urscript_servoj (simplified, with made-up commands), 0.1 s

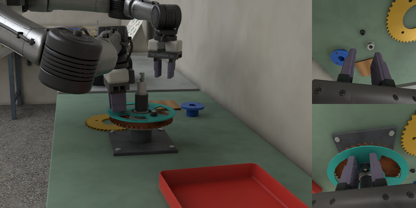R joints 71 44 -85 128 70 -90 72, 394 -150 112, 7 1 -100, -20 98 0, 23. L joints 86 22 -91 92 86 -87 -41, 534 45 161, 0 0 -100, -92 38 0, 30. Torso joints 371. Base. Camera 419 -1238 418, 7 96 -27, 100 -6 3
right: servoj([1.2339, 0.7670, -1.4918, 2.2395, 1.2157, -1.5770, 1.2560])
right: rq_move(193)
left: servoj([1.4978, 0.3758, -1.5946, 1.6134, 1.5014, -1.5224, -0.7209])
left: rq_move(174)
set_torso([0.371])
set_base([0.000, 0.000, 0.0000])

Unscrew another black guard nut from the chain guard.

right: servoj([1.1889, 0.7277, -1.4397, 2.2278, 1.1986, -1.6569, 1.7429])
